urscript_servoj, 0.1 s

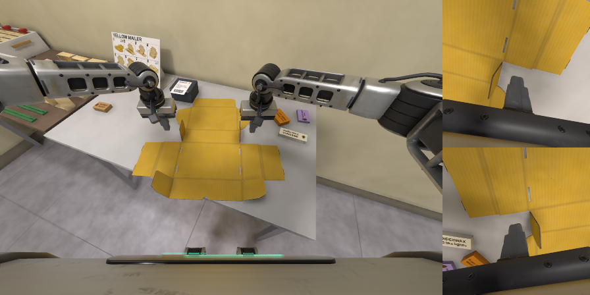R joints 77 28 -91 82 -103 79 -126, 506 -121 109, 6 0 -100, -2 100 0, 0. L joints 89 37 -110 82 -90 67 -133, 519 211 109, 6 0 -100, -2 100 0, 0. Torso joints 453. Base. Head 0 54. Camera 113 0 536, 58 0 -81, 0 -100 0
servoj([1.3432, 0.4857, -1.5913, 1.4325, -1.8020, 1.3806, -2.1949]) # right
rq_move(255) # right
servoj([1.5559, 0.6440, -1.9184, 1.4253, -1.5781, 1.1754, -2.3235]) # left
rq_move(255) # left
set_torso([0.453])
set_base([0.000, 0.000, 0.0000])
set_head([-0.0017, 0.9481])

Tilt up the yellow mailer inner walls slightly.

servoj([1.3386, 0.6451, -1.6190, 1.5824, -1.7967, 1.3587, -2.1857]) # right
servoj([1.5568, 0.7874, -1.9353, 1.5137, -1.5925, 1.1656, -2.3961]) # left
set_torso([0.456])
set_base([0.000, 0.000, -0.0002])
